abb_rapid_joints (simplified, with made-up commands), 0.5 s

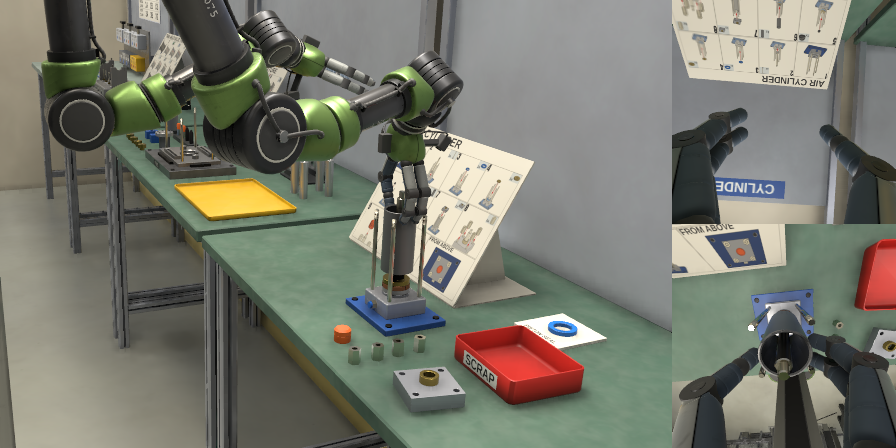R joints -18 22 81 38 -89 111, 577 7 196, 0 0 -100, 0 -100 0, 49, tips 0 -33 145, 12 34 147, -12 33 147. L joints -2 -5 122 -49 -62 -61, 617 278 373, 92 0 -40, 0 100 1, 80, tips 0 49 146, 12 -48 147, -12 -48 147. Torso joints 833. Base. Camera -93 -1102 569, 42 85 -30, 90 -43 4
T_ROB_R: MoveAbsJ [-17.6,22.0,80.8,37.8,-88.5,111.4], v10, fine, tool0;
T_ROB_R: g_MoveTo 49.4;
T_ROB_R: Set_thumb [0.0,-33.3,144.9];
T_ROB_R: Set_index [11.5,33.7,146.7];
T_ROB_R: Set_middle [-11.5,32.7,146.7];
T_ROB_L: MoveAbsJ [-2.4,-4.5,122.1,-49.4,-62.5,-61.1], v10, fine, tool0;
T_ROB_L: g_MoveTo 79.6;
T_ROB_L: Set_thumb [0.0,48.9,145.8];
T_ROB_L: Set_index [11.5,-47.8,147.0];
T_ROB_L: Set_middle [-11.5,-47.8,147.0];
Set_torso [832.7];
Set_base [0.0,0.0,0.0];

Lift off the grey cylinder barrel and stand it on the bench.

T_ROB_R: MoveAbsJ [-18.0,25.7,95.5,35.4,-98.8,129.0], v300, fine, tool0;
T_ROB_R: g_MoveTo 34.8;
T_ROB_R: Set_thumb [0.0,-17.3,141.7];
T_ROB_R: Set_index [11.5,20.5,143.6];
T_ROB_R: Set_middle [-11.5,19.2,144.2];
T_ROB_L: g_MoveTo 79.9;
T_ROB_L: Set_thumb [0.0,49.0,146.1];
T_ROB_L: Set_index [11.5,-48.1,147.0];
T_ROB_L: Set_middle [-11.5,-48.1,147.0];
Set_base [0.1,0.0,0.0];
